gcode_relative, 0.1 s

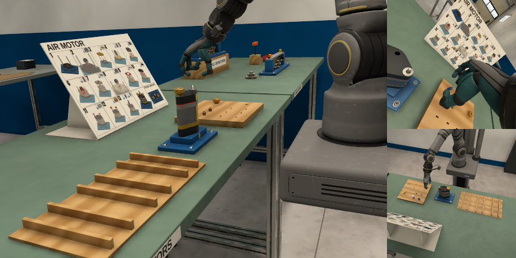R 478 -146 145, 0 1 -100, 100 -6 0, 22, tips 13 15 91, 14 63 92, 6 36 62. Base. Camera 50 783 306, 41 -86 -29, -91 -42 -5

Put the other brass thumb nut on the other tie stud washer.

G91 G1 X4.2 Y-26.8 Z-9.5 A0.0 B-0.2 C-2.0 S22.3
